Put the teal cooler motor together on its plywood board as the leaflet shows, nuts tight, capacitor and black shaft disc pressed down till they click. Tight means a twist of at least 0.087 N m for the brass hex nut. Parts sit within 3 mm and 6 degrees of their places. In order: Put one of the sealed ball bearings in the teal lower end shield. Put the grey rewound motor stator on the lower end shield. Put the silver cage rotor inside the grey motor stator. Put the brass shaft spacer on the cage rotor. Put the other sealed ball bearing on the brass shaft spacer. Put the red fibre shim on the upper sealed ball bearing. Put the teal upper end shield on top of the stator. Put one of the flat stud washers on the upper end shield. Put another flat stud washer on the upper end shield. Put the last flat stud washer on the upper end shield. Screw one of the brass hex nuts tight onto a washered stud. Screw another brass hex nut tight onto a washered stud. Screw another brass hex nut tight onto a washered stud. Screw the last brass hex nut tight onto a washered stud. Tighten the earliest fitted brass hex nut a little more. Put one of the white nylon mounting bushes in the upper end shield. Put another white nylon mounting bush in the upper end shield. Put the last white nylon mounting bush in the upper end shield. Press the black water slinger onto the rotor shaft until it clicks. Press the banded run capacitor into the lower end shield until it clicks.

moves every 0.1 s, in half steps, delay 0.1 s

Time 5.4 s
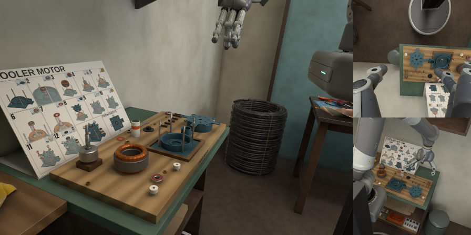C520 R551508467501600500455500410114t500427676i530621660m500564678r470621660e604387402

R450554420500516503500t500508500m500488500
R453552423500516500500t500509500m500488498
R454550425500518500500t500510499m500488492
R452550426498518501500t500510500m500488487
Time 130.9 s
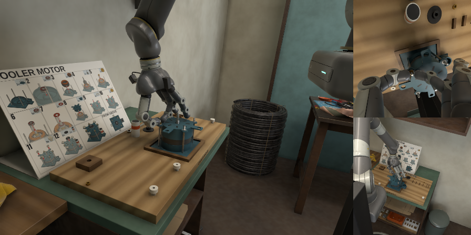C520 R492570420518598507558484580008t500484657i530606672m500515661r470596675e528426373

R498500501478394493500i500509493r500515491
R499500498480394492500i500508494m500499499r500513492
R499500498480394492500t500499500i500509493r500511492
R500500500480392492500i500507494r500509493
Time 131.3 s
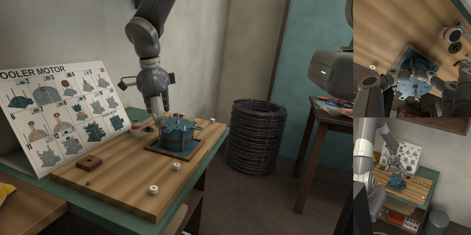C520 R492570420518598506480497598008t500484657i530616665m500515660r470613666e530423384

R501500502478394493500i500505496r500507494
R500500500478394493500i500504496
R500500500481394494500r500503497
R499500498481394494500r500502499
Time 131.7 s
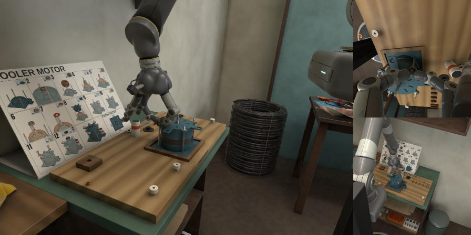C520 R491570420518598506415513551008t500483658i530622659m500514660r470623658e533422395

R499500498480394492500
R500500500480392492500
R503500500481394494500
R502500499481394494500t500501500
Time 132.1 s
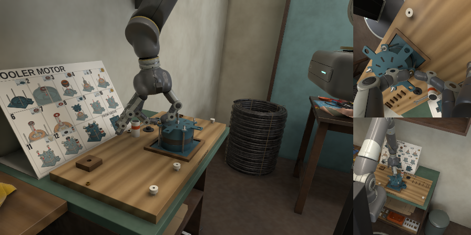C520 R491570420518598506407519469008t500483658i530625657m500514660r470625657e536422404

R500500500480394492500
R500500500480392492500
R500500500480394492500
R502500499481394494500
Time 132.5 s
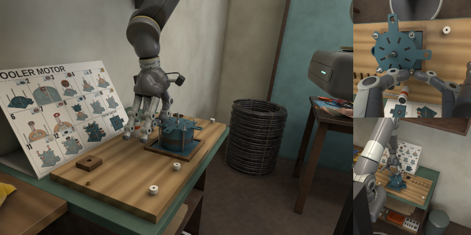C520 R491569420518598506462513409008t500484658i530625657m500514660r470624657e539423413

R502500499481396494500
R503500500481402494500
R500500500488438497500
R500500500496478498500
